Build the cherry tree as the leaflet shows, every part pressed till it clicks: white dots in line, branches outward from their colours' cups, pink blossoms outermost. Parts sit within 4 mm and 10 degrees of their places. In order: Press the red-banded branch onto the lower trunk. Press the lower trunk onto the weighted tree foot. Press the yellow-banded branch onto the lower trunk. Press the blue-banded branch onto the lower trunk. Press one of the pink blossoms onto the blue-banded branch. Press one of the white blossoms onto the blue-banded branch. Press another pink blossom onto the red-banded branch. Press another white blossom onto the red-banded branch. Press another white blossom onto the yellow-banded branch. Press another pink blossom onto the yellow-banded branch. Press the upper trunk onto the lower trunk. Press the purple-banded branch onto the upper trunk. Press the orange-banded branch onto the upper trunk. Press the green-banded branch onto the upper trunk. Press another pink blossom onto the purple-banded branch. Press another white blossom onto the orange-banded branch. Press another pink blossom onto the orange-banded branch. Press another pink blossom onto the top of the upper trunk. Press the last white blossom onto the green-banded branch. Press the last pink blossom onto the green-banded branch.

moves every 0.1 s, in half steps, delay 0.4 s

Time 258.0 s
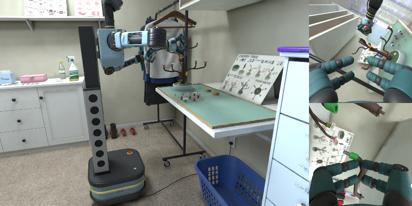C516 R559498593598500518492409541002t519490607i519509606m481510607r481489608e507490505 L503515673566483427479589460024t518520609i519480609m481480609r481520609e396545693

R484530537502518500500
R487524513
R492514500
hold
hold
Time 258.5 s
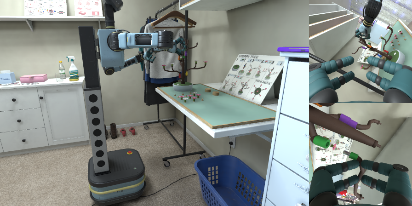C516 R560502606600499501499409541002t519490607i519509606m481509607r481489607e517492531 L503515674566483427479589460024t518520609i519480609m481480609r481520609e396545693

hold
R498502498498502502500
R498502498498502504500
R498504496498504506500
hold
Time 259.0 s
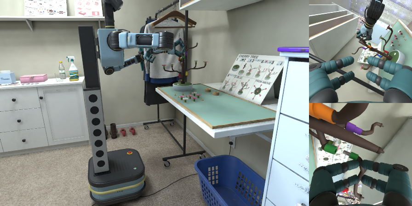C516 R559504606600499500500409541002t519490607i519509606m481509607r481489607e518493532 L503515674566483427479589460024t518520609i519480609m481480609r481520609e396545693

R498504496500504504500
R498504498498504504500
R498504498498504506500
R498504496498504506500
R498506496
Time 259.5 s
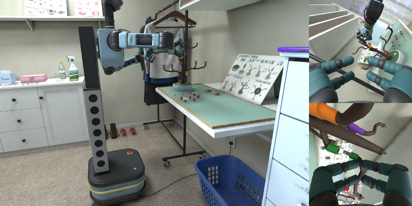C516 R559505606600503497503409542002t519490607i519509606m481509607r481489607e518493533 L503515674566483427479589460024t518520609i519480609m481480609r481520609e396545693

R498510496
R498514498
R498514498i500484488r500518481
R498510498
hold
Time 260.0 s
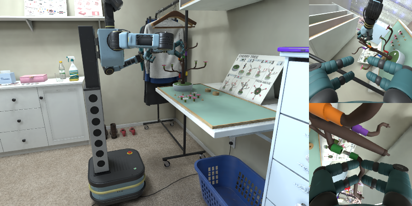C516 R559507606600506495507410543002t519490607i519509606m481509607r481489607e518494534 L503515674566483427479589460024t518520609i519480609m481480609r481520609e396545693

hold
hold
R498500498
R498502498502500498500
R498508498
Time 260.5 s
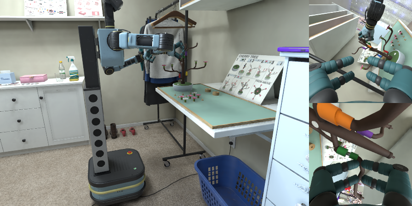C516 R559509606600506495507410543002t519490607i519509606m481509607r481489607e518495534 L503515674566483427479589460024t518520609i519480609m481480609r481520609e396545693

R498512498
R498516498
R498516498
R498520498
R500522498
R500522500t500511490i500483485m500483484r500518484
R500520500
